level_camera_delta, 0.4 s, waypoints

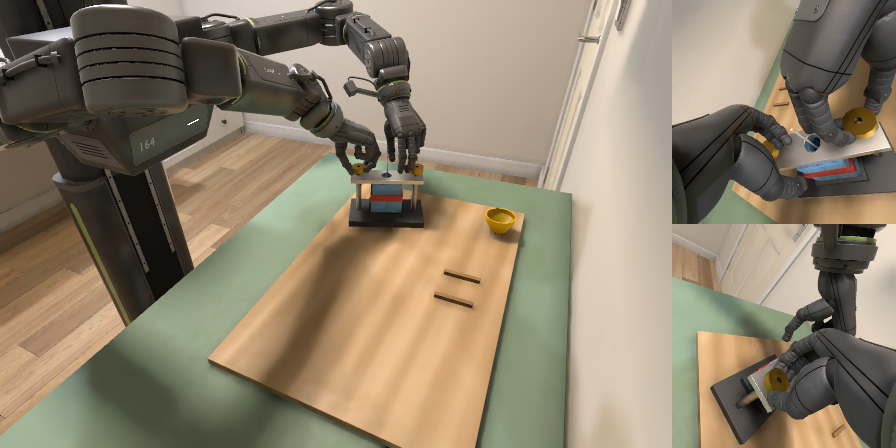R 29 357 712, 9 99 5, 94 -10 33, 18, tips 12 25 104, 20 57 105, 4 54 104, -9 36 47, -18 35 43. L 109 356 728, 0 100 0, -33 0 94, 39, tips 13 -14 104, 20 -64 105, 6 -67 105, -9 -34 56, -18 -33 50. Base. Camera 1261, -2 57 82, 100 4 0

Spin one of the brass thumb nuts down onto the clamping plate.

R500503501500500500485t504526488i497484495m500490496r500499500l501499501 L534500521499499501497t500500500i500500500m498506499r500500500l500500499 B500500500
